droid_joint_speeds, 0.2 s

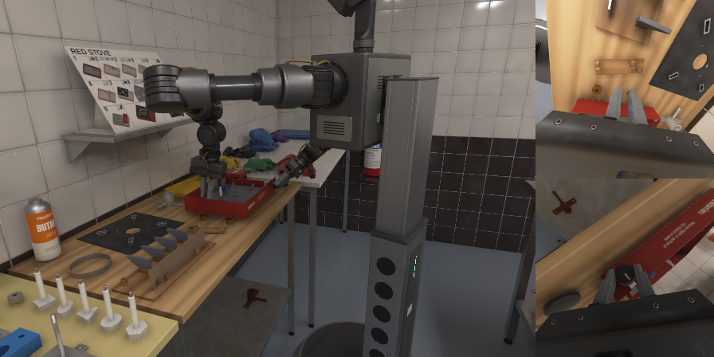R joints 48 36 -96 121 -6 -48 106, 426 -36 49, 48 58 -66, -30 81 50, 32. L joints 95 60 -113 131 -74 -20 92, 403 382 131, 16 6 -98, 91 38 18, 13. Torso joints 870. Camera -444 1059 513, 62 -73 -30, -77 -64 -2

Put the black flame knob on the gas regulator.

[0.01, 0.01, 0.00, 0.01, -0.02, 0.01, 0.02, 1.00, 0.00, 0.00, 0.00, 0.00, 0.00, 0.00, 0.01, 0.89, 0.000]
